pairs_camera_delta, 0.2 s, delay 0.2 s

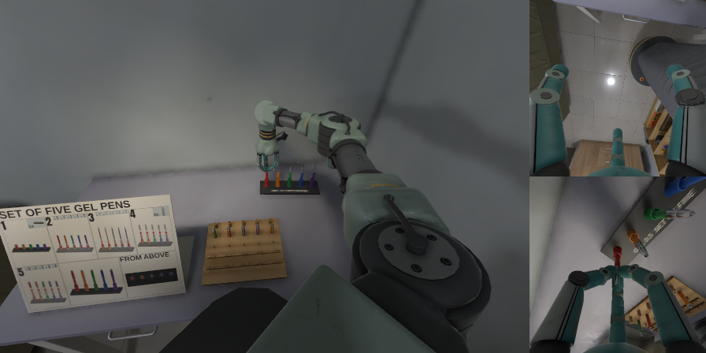R 8 -36 862, -1 74 67, 16 67 -73, 3, tips 0 -10 146, 8 4 146, -7 4 147. L -427 245 173, -1 74 67, 71 -47 52, 142, tips 0 82 147, 71 -41 147, -71 -41 147. Base. Head -45 42. Camera 668, 0 -74 -67

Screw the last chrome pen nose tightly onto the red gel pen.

R: position x=-1 y=+2 z=+2 rotation rx=-0.9 ry=+48.2 rz=+43.1 grip=-2 thumb thumb_x=-1 thumb_y=+15 thumb_z=-8 index index_x=-14 index_y=-8 index_z=-9 middle middle_x=+15 middle_y=-12 middle_z=-11 | L: position x=+0 y=+0 z=+0
